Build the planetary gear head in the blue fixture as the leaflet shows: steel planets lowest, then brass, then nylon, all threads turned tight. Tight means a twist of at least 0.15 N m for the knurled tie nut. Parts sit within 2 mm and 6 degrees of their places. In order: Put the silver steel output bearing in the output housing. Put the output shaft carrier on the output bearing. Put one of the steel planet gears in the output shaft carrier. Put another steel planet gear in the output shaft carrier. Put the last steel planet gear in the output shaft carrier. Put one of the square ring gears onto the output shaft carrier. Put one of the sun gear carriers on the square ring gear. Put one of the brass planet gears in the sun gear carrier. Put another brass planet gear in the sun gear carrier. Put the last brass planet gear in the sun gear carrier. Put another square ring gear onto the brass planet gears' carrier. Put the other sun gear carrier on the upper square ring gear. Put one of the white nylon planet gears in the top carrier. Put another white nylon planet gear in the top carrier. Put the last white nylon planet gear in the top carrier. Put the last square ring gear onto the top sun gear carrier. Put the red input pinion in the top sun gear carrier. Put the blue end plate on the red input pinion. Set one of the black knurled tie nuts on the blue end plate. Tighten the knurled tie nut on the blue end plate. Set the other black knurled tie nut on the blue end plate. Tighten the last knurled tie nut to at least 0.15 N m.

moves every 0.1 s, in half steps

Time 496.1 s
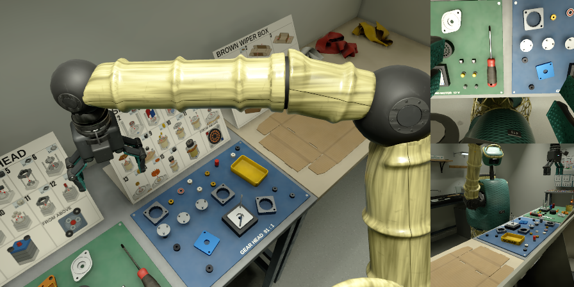C547 R444639361501600499592500540112e563575343

R500500500500500500460
R504500506500502500460
R510500516500506500460
R520508528500512500460
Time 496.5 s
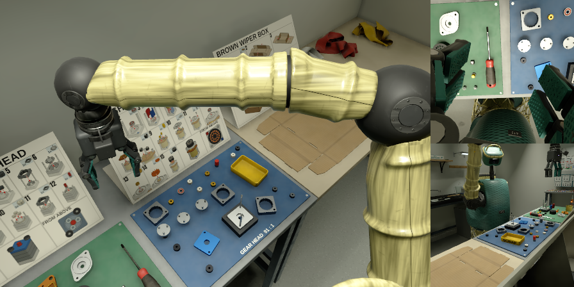C547 R446639363501600499593500537066e564575344

R526522538500516500460
R528538544500518500472
R528552546500520500500e520508520
R528564546500520500500e518510522
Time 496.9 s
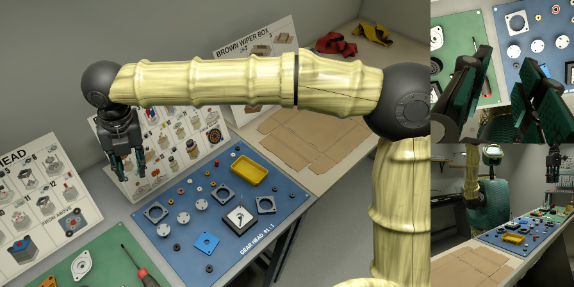C547 R452649373500600499597500523033e568575346

R530572546500518500500e516512522
R530576544502518500500e514512522
R528582544502518500500
R528586544500518500500
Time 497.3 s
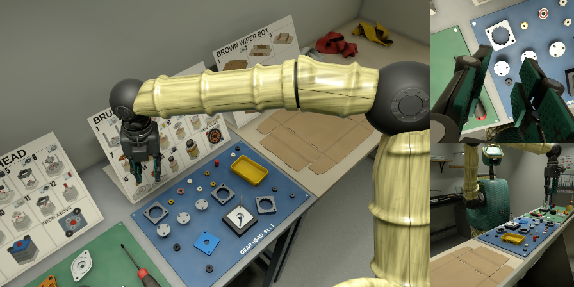C547 R458666383500600499599500510033e571578351

R528588544500518500500e504516526
R530586544500520500500e502518526
R530584546500520500500e500518526
R528580546502518500500e498518524
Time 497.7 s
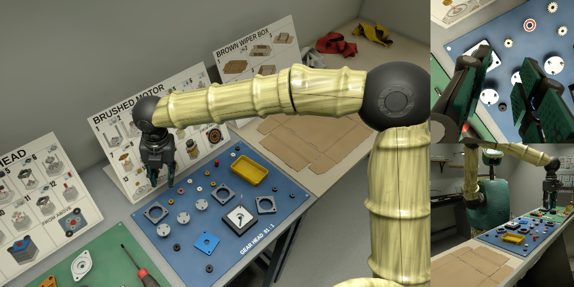C547 R465685392500600499600500496033e571582357

R528572544502518500500e500516522
R528562540500518500500
R526552538500516500500
R520538530502512500500
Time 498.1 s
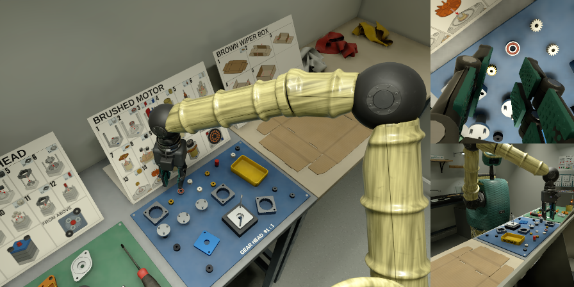C547 R470698401500600499599499483033e571586362

R514524522502510500500
R508510512
hold
R500500500
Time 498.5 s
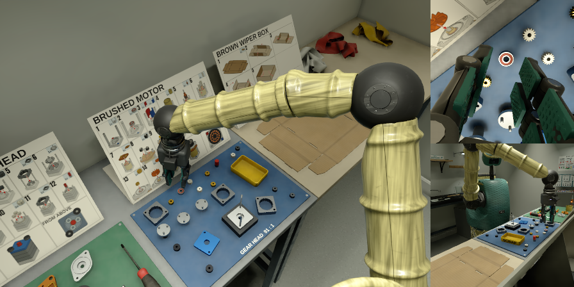C547 R472700403500600500598500480033e571586362

hold
hold
R502510500
R504526498e498510510
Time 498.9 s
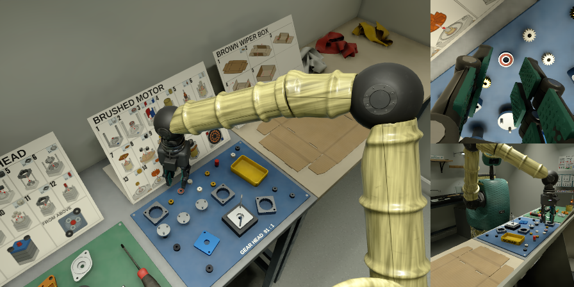C547 R472701403500600500598500480033e571586362

R506542496e496514514
R508554496e490514514
R506550498e488512512
R502536498e490510510
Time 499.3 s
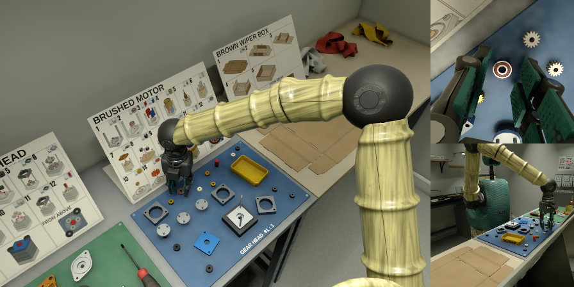C547 R473712403500600500598499480033e569589365

R500522498
R500512500
R500506500500502500500
R500502500
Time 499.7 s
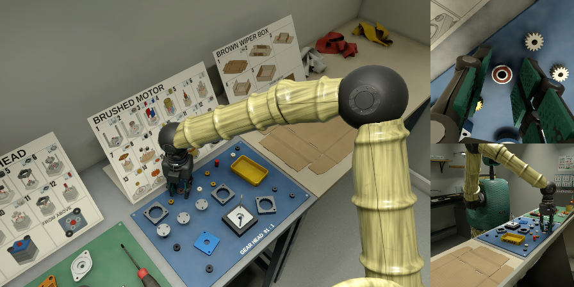C547 R473714402500600500598499479033e568590366

hold
R500498500500500500481
hold
hold
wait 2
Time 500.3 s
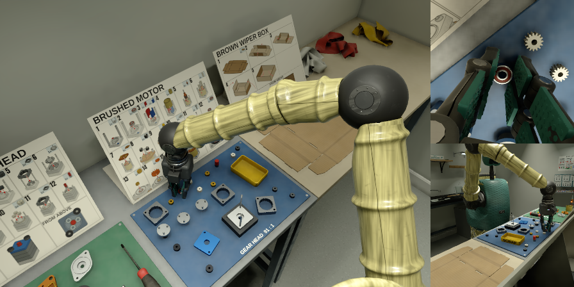C547 R474714403500600500598499479019e568590366

hold
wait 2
R498482500
R502464498
R518446488500498500500
